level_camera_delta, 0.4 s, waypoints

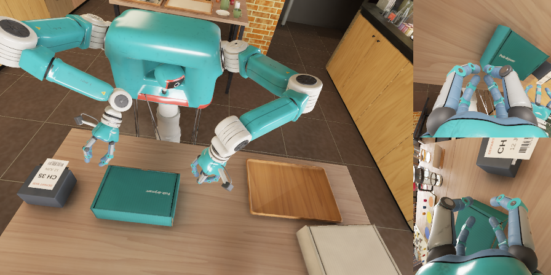R -287 639 425, -32 72 -62, 47 69 55, 44, tips 0 -29 123, 28 0 122, 0 28 122, -28 0 123. L 60 592 358, -25 97 1, -37 -9 -93, 14, tips 0 13 123, 13 0 123, 0 -14 123, -13 0 123. Base. Camera 1636, 10 75 66, 99 -13 0

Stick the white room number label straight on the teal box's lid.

R468506516497465543494t500503501i499500501m500498501r501500501 L500500500500500500499t500500500i500500500m500501500r500500500 B500500500
